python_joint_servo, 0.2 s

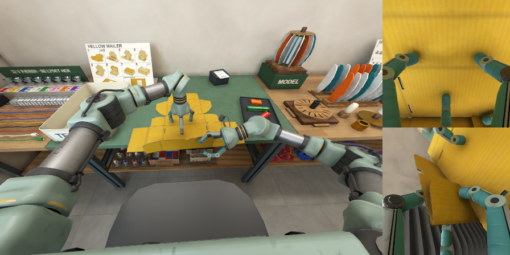R joints 53 54 -71 109 -69 51 -79, 421 -80 857, -3 91 -42, -2 -42 -91, 51, tips 0 -33 147, 29 16 147, -29 17 147. L joints 84 8 -87 65 -131 109 -36, 579 19 837, 0 1 -100, 52 -85 -1, 101, tips 0 59 147, 50 -29 146, -50 -29 146. Torso joints 295. Base. Camera 99 -6 1330, 67 -4 -74, -6 -100 0
right.servo_j([0.933, 0.940, -1.232, 1.901, -1.213, 0.893, -1.379])
right.gripper.move(0.051)
right.move_thumb(0.000, -0.033, 0.147)
right.move_index(0.029, 0.016, 0.147)
right.move_middle(-0.029, 0.017, 0.147)
left.servo_j([1.462, 0.133, -1.524, 1.132, -2.293, 1.898, -0.630])
left.gripper.move(0.101)
left.move_thumb(0.000, 0.059, 0.147)
left.move_index(0.050, -0.029, 0.146)
left.move_middle(-0.050, -0.029, 0.146)
torso.move(0.295)
base.move(0.000, 0.000, 0.000)

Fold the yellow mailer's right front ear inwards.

right.servo_j([0.917, 0.952, -1.192, 1.863, -1.204, 0.960, -1.638])
right.gripper.move(0.086)
right.move_thumb(0.000, -0.056, 0.146)
right.move_index(0.047, 0.028, 0.146)
right.move_middle(-0.044, 0.026, 0.146)
left.servo_j([1.430, 0.132, -1.524, 1.124, -2.303, 1.868, -0.619])
left.gripper.move(0.100)
left.move_thumb(0.000, 0.058, 0.147)
left.move_index(0.054, -0.029, 0.147)
left.move_middle(-0.050, -0.021, 0.147)
